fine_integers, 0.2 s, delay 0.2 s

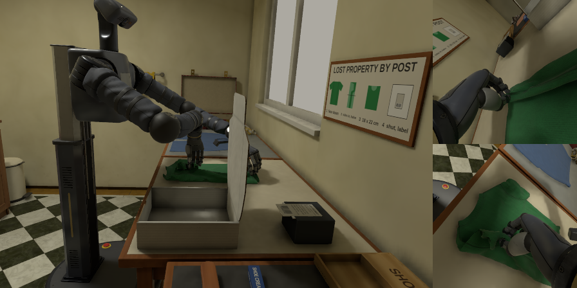R 389 -8 55, -1 -31 -95, 1 95 -31, 0, tips 16 43 122, 21 59 125, 5 58 125, -12 53 122, -28 54 109. L 659 -10 41, 33 -23 -91, -30 89 -34, 0, tips 16 -44 123, 21 -57 126, 4 -56 125, -12 -51 122, -28 -53 110. Base. Camera 495 -1186 442, 0 97 -23, 100 1 5
38878,-781,5460,-109,-30954,4965,38,1634,4293,12176,2063,5885,12548,456,5777,12480,-1248,5267,12178,-2801,5439,10948,65863,-979,4128,-5117,27724,-4246,0,1594,-4359,12262,2141,-5724,12560,420,-5561,12456,-1209,-5105,12165,-2791,-5290,10963,0,0,0

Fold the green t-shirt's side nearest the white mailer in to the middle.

38725,985,4997,-496,-30837,5962,0,1767,5951,11432,2026,4482,12016,479,5141,12194,-1248,5250,12172,-2792,5474,10949,65802,682,3904,-5049,27554,-5515,0,1577,-4925,12068,2076,-5002,12294,430,-5377,12359,-1210,-5098,12166,-2785,-5286,10964,24,0,0
